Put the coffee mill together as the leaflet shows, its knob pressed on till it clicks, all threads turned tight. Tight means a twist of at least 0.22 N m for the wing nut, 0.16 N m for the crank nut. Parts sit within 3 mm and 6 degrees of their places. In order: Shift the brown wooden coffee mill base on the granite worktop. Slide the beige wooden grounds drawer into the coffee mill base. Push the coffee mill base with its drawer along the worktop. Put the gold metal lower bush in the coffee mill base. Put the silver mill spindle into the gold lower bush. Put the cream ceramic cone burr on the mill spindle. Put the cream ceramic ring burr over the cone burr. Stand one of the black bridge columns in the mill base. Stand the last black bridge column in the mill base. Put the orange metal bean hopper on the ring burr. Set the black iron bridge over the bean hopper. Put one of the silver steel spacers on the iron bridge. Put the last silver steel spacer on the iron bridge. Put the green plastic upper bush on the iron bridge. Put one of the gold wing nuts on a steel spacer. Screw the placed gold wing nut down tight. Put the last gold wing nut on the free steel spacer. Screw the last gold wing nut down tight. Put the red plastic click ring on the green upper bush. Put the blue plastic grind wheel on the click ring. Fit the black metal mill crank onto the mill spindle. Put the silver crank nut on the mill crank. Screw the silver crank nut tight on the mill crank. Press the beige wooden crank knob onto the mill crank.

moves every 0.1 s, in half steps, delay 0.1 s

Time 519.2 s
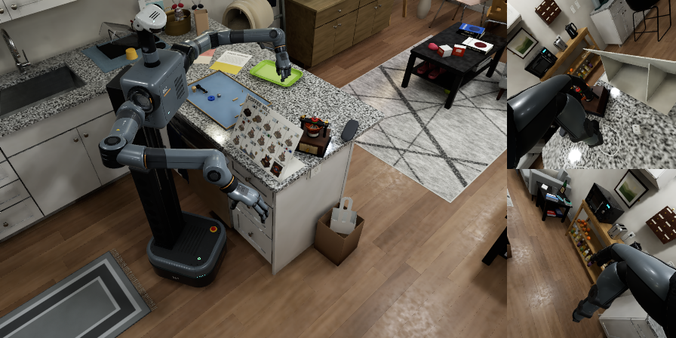C546 R488774466501600500597499474096t516487622i529606623m506607624r482607621e375725490 L528798709499600500465500593028t517484608i527423609m506456574r487460567e435751734

hold
hold
hold
hold
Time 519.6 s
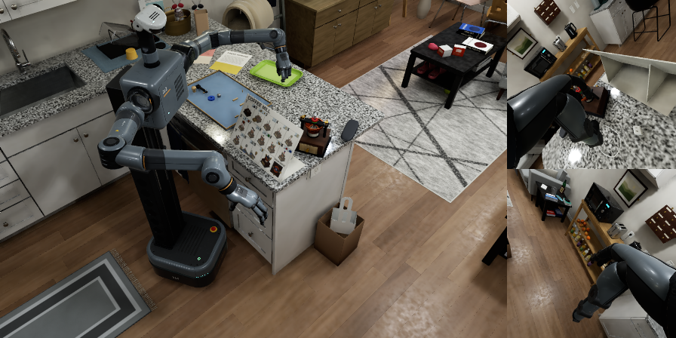C546 R487774465501600500597499474096t516487622i529606623m506607624r482607621e375725490 L529798709499600500465499594028t517484608i527423609m506456574r487460567e436751734

hold
L500498497
hold
Lt500500501i500499501m500500501
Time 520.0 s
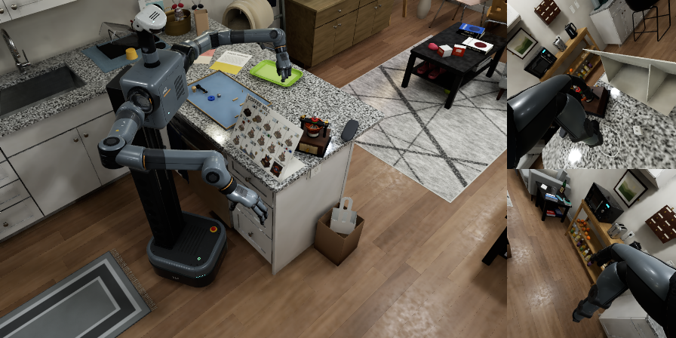C546 R487774465501600500597499474096t516487622i529606623m506607624r482607621e375725490 L529798708499600500465499594028t517484608i527423609m506456574r487460567e436751734

Lt500504506i500494508m500499509
Lt500513513i501483514m500489531
Lt500523513i502479513m500460546
Lt500523507i502480505m500447538
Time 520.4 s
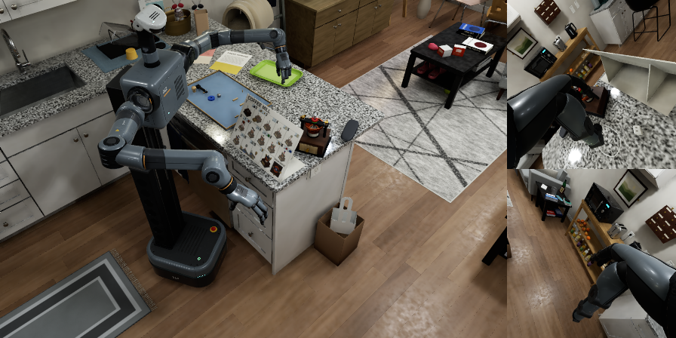C546 R487774465501600500597499474096t516487622i529606623m506607624r482607621e375725490 L529798709499600500465499594045t517492618i528410622m506452597r487460567e436751734

Lm500451518
Li501495499m500472502
Lt500503500m500487499
hold
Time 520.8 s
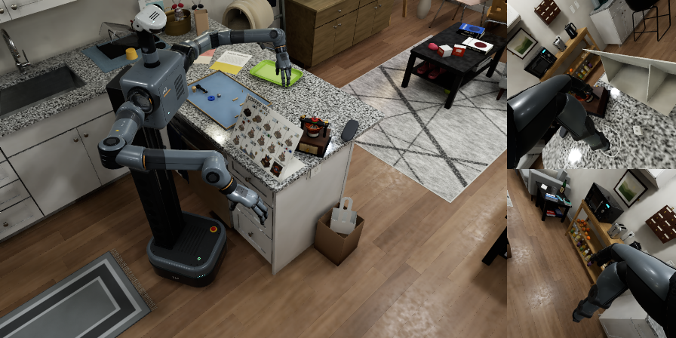C546 R487774465501600500597499474096t516487622i529606623m506607624r482607621e375725490 L529798709499600500465499594096t517511622i529394623m506396625r487460567e436751734

hold
hold
hold
L486496517t500496501i500504501m500505500
L473496537t500490502i499510501m500511500
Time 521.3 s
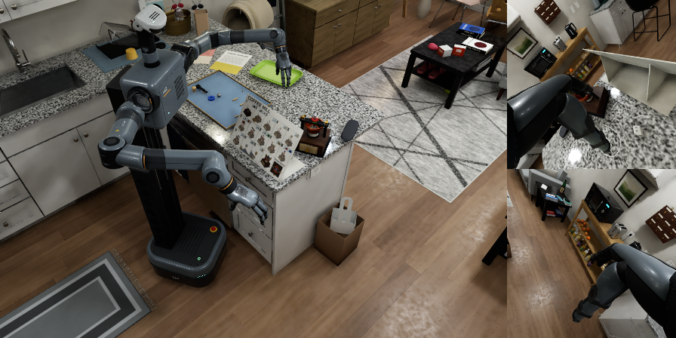C546 R487774465501600500597499474096t516487622i529606623m506607624r482607621e375725490 L528798709499600500465499594096t516513622i529394623m506393625r487460567e436751734

L459506554500498500500t500489501i499511501m500512500
L449520567t500487501i499512500m500512500
L440530575500498500500i499507500m500506500
L434536575t500491501i500505501m500505500r500500499
